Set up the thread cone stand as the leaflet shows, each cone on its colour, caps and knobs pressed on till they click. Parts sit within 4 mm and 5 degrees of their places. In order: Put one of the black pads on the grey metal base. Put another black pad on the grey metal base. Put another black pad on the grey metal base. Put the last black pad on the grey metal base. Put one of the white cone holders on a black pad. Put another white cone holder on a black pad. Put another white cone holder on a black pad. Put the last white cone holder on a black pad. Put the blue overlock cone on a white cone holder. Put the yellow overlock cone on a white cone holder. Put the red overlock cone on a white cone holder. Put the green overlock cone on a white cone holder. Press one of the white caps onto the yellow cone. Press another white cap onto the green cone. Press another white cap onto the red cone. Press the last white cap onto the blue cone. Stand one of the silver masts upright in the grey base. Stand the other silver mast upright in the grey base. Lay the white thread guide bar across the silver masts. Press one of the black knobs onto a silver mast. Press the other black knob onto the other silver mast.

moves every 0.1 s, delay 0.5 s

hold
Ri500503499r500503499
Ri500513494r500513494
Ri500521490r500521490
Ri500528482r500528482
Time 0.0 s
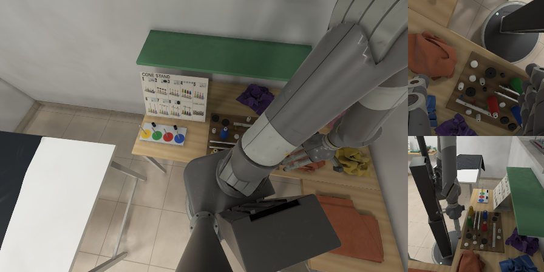C566 R611668302500600500404500472153t500408676i530590678m500590678r470590678e553518299 E484566

Ri500521485r500521485
Ri500512490r500512490
hold
Ri500508494r500508494
Rt500501500i500507494m500499500r500507494
R499503502500496500500t500509500m500491500
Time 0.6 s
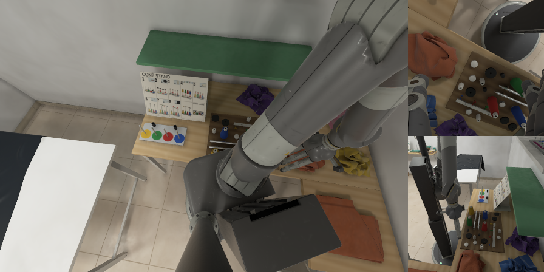C566 R611668302500600500404500472153t500407676i530614666m500590678r470614666e553518299 E484566

R498507506500491501500t500512500m500488500
R497514511500482502500t500511500m500489500
R496520516500473503500t500509499m500490499
R495524519500467504500t500508499m500489499
R494525521502464505500t500507500m500489500
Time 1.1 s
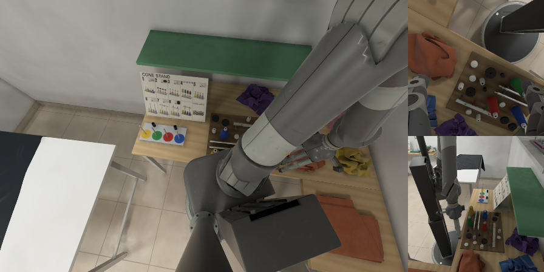C566 R611668302500600500404500471153t500408676i530623659m500589678r470623659e553518299 E484566

R493524521503464507500t500507500m500488500
R492523519504464508500t500507500m500488500e529516505
R491522519505464510500t500507500m500488500e531517503
R491521518505464511500t500508500m500488500e530519505
R492520517505465511500t500508500m500488500e528521507
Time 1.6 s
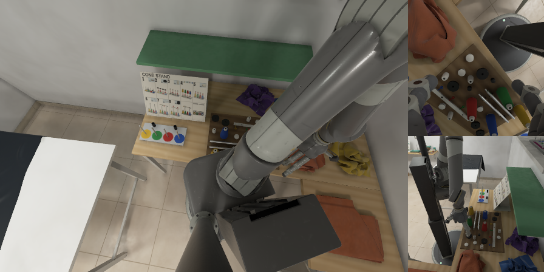C566 R608678310494600498428495430124t500424676i530624657m500570678r470624657e560523306 E484566

R491519515505467511500t500509500m500488495e526522508
R493515512503474510500t500509500m500488490e521519507
R495510508502483507500t500510499m500488484e513514506
R497505504501491504500t500510500m500496493e506507503
R498501501501497501500t500510500m500496493e502502500
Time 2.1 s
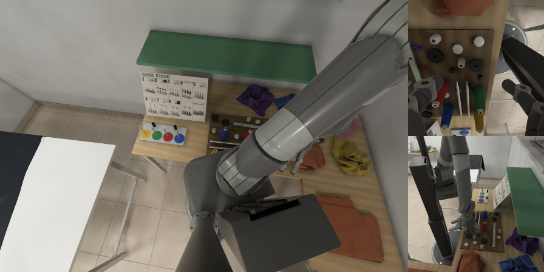C566 R603691321478597496492494401098t500433676i530624657m500553678r470624657e576533311 E484566

Rt500511494m500499497
Rt500512490
Rt500512485
R500500500t500509493m500496498
Rt500508501i500497502m500488496r500497502
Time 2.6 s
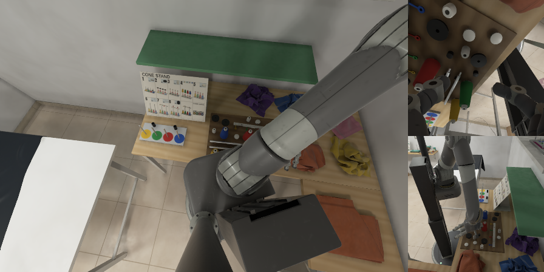C566 R600696325467594490529500404069t500445676i530624657m500537665r470624657e586542314 E484566

Rt500499500i500500499m500501500r500500499
Rt500500496i500501499m500502501r500501499
Rt500498493m500507502 B500500499
R499500501 B500500498
R499500501500499500500 B500500497
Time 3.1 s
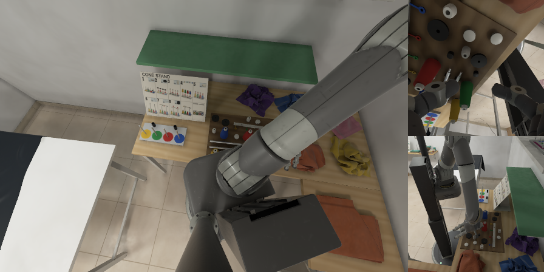C566 R600696325467594491528500404049t500462664i530624657m500534661r470624657e586541314 E484566

Rt500499500 B500500496
R499500501 B500500495
R498500502 B500500494
R498500502500499500500 B500500493
R498500502 B500500492
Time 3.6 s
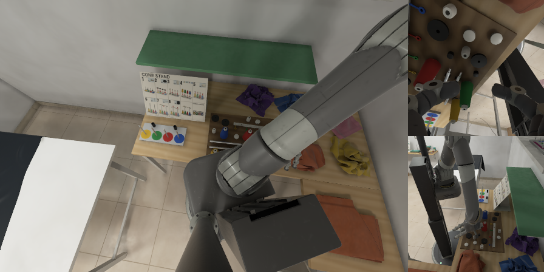C566 R600696325467594491528500404049t500463659i530625657m500535661r470625657e586541314 E484566

R497500503500499500500 B500500491
R496500504500498500500 B500500491
R496500504500498500500 B500500490
R495500504500498500500 B500500489
R495499504500498500500 B500500488
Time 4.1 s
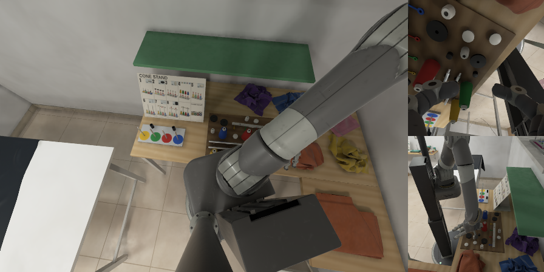C566 R599696326468594490530500405050t500462659i530625657m500535661r470625657e585541315 E484566

R495499505500498500500 B500500487
R494500505500498500500 B500500486
R494500505500497500500 B500500485
R494500506500497500500 B500500485
R493500507500497500500 B500500484
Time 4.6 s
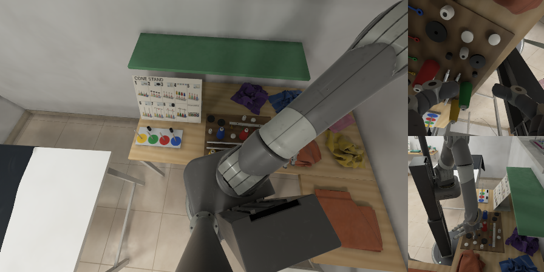C566 R597696328468594489533500406050t500462659i530625657m500535661r470625657e584541317 E484566

R492500507500497500500 B500500483
R492500506500497500500 B500500483
R491500506500497500500 B500500482
R491500507500497500500 B500500481
R491500508500497500500 B500500481
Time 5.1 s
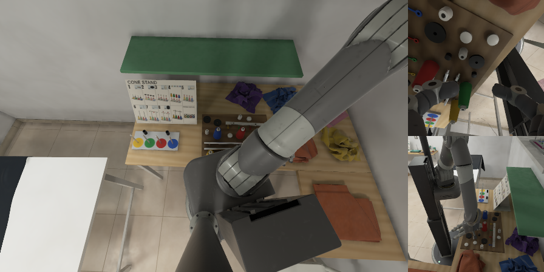C566 R594696331469594487538500407050t500462659i530625657m500535661r470625657e582541319 E484566

R491500508500496500500 B500500480
R490500507500496500500 B500500479
R489500507500496500500 B500500479
R489500507500496500500 B500500479
R489500507500496500500 B500500478
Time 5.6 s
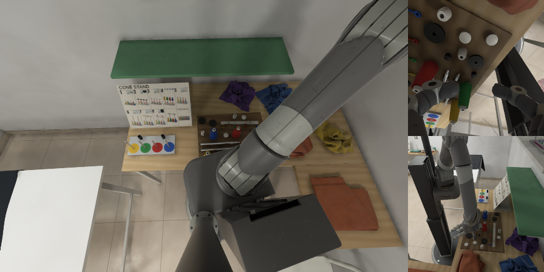C566 R589696335469594485543500410050t500462659i530625657m500535661r470625657e579541322 E484566

R488500507500496500500 B500500477
R488500508500496501500 B500500477
R487500508500495501500 B500500477
R487500507500495500500e495499503 B500500477
R487500507500496500500 B500500476
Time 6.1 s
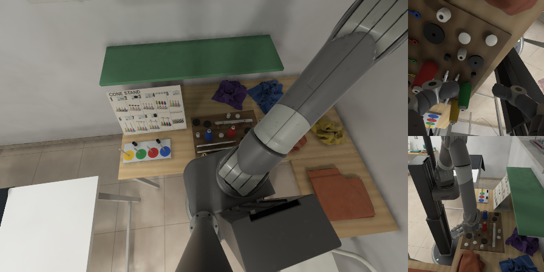C566 R583696339471594483550500413050t500462659i530625657m500535661r470625657e575540325 E484566

R487500507500496500500 B500500476
R486500507500495500500 B500500476
R486500507500495500500 B500500476
R486499506500495500500 B500500475
R486499506500495500500 B500500475
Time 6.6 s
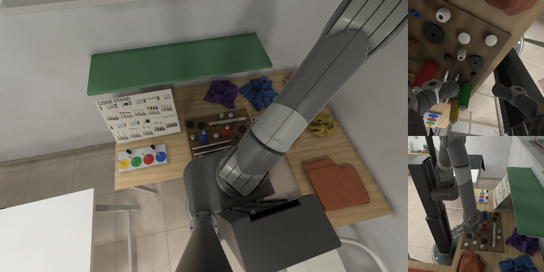C566 R576696343472594480557500418050t500462659i530625657m500535661r470625657e572540328 E484566

R485500506500496500500 B500500475
R485500506500496500500 B500500476
R485500506500495500500 B500500476
R485500505500495500500 B500500475
R484500504500495500500 B500500475
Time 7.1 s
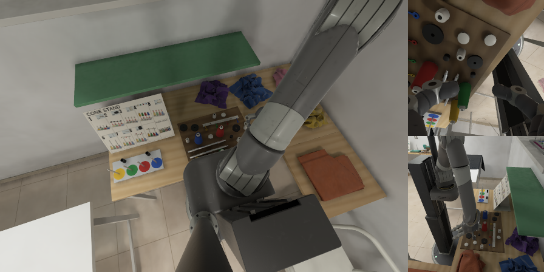C566 R569696347474594478565500424050t500462659i530625657m500535661r470625657e567540331 E484566

R485500504500495500500 B500500476
R485500505500495500500 B500500476
R485500504500495500500 B500500476
R485500503500495500500 B500500476
R485500503501496501500 B500500476
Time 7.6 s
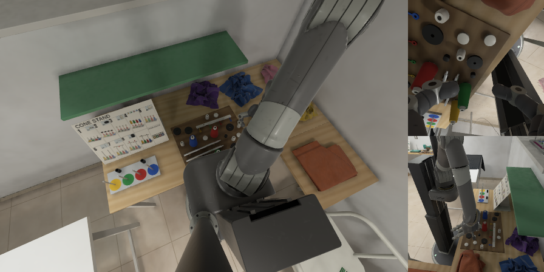C566 R560696350476594475571499430050t500462659i530625657m500535661r470625657e562540334 E484566

R485500504501496501500 B500500477
R485499503500495500500 B500500477
R485499503500495500500e493500503 B500500478
R485500502500496500500e494500503 B500500478
R486500501500496500500e493500503 B500500479
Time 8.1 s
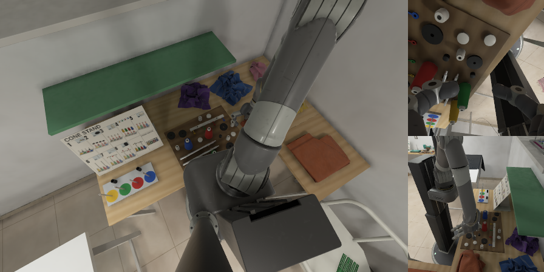C566 R552696352479594473578500437050t500462659i530625657m500535661r470625657e556539336 E484566

R486500502500496500500 B500500479
R486500502500495500500 B500500479
R486500501500496500500 B500500480
R487500500500496500500 B500500481
R487500500500496500500 B500500481
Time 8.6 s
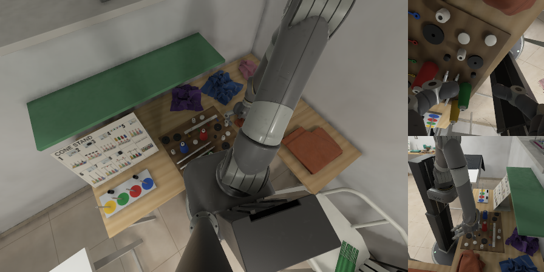C566 R544697353481594472583500444050t500462659i530625657m500535661r470625657e552539338 E484566

R487500500500496500500 B500500481
R488500500500496500500 B500500482
R488500500500497500500 B500500484
R488500500500497500500 B500500484
R489500500500496500500 B500500485
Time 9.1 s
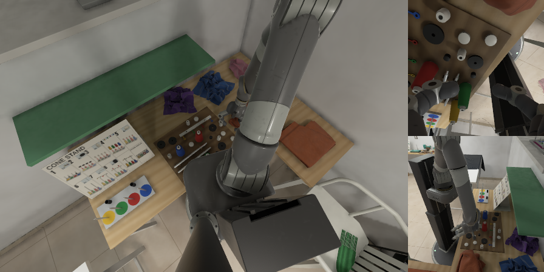C566 R536697354484594470587500451050t500462659i530625657m500535661r470625657e547539339 E484566

R490500500500497500500 B500500485
R490500500500497500500 B500500486
R491499499500497501500 B500500487
R491499499500497501500 B500500488
R492500499500498500500 B500500489
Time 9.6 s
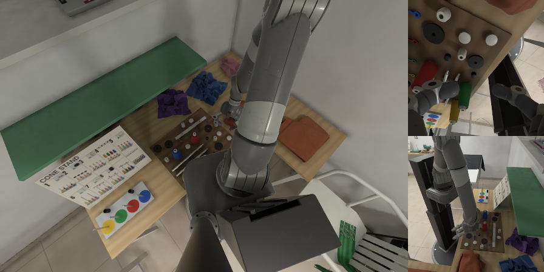C566 R529697354486594469591500458050t500462659i530625657m500535661r470625657e543539341 E484566

R492500500500498500500 B500500490
R492500500500498500500 B500500491
R494500499500498500500 B500500491
R495500499500498500500 B500500492
R495500499500498500500 B500500493
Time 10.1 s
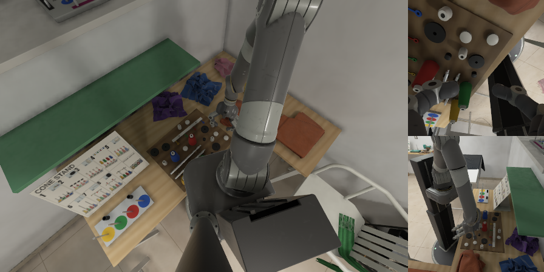C566 R524696354487594468593500463050t500462659i530625657m500535661r470625657e539539341 E484566

R494500499500498500500 B500500494
R495500499 B500500495
R496500500500499500500 B500500496
R497500500500499500500 B500500497
R497500500500499500500
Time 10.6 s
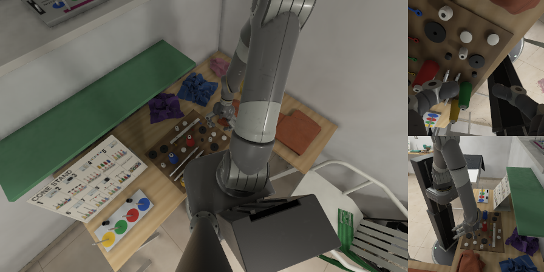C566 R520696353488594468594500466050t500462659i530625657m500535661r470625657e537539342 E484566

B500500499
R496500500500499500500
R495500500 B499500499
R496500501500499500500 B498500497
R498500502 B497500495
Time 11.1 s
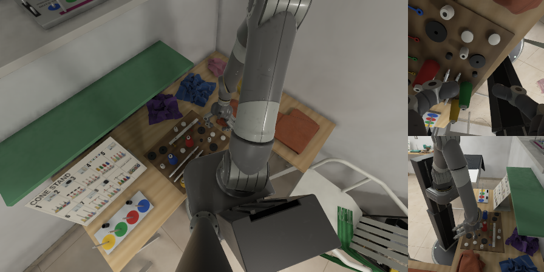C566 R518697353489594468595500469050t500462659i530625657m500535661r470625657e535539342 E484566

R498500503500499500500e502501501 B496500494
R496500504 B495500492
R494499505500499500500 B495500491
R493500505500498500500 B494500490
R492500506500498500500 B492500488
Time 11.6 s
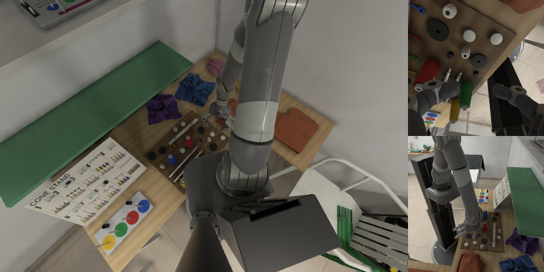C566 R516697353490594467596500470050t500462659i530625657m500535661r470625657e534539342 E484566

R491500506500498500500 B491500486
R491500507500498500500 B491500485
R489500508500498500500 B491500485
R487500508500497500500 B490500483
R486500508500497500500 B489500482
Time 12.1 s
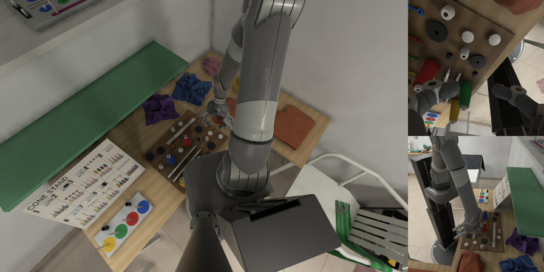C566 R513697356491594467596500473050t500462659i530625657m500535661r470625657e532540343 E484566

R486500508500497501500 B488500481
R485500508500497501500 B487500480
R484500509500496500500 B487500479
R482500509501496500500 B487500478
R481500509501496500500 B487500478
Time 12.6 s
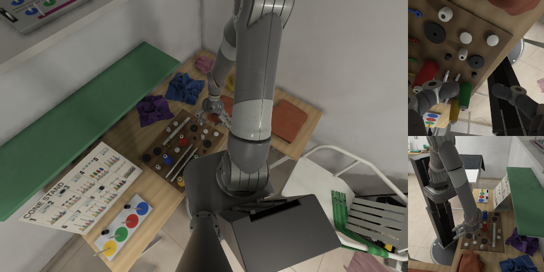C566 R507697360493594466597499478050t500462659i530625657m500535661r470625657e528542345 E484566

R481500508500496500500 B486500477
R481500508500496500500 B485500476
R481500508500495500500 B485500476
R480499507500495500500 B485500476
R478500507500496500500e491506504 B485500476
